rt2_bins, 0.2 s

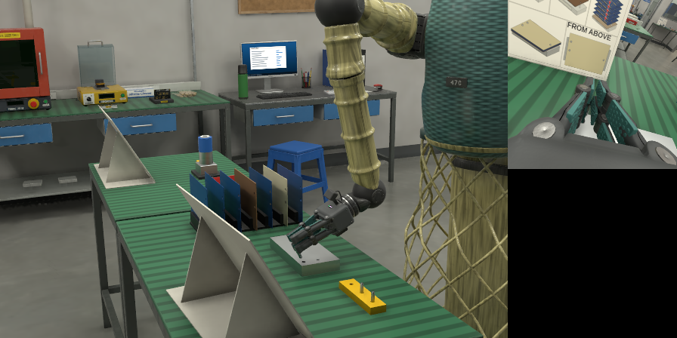R 677 -176 889, 82 -38 -43, -42 -91 -1, 7. Base. Camera 1854 771 1468, -71 -66 -25, -68 74 -2

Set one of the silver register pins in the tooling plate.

0 124 131 128 122 118 130 255 128 128 128
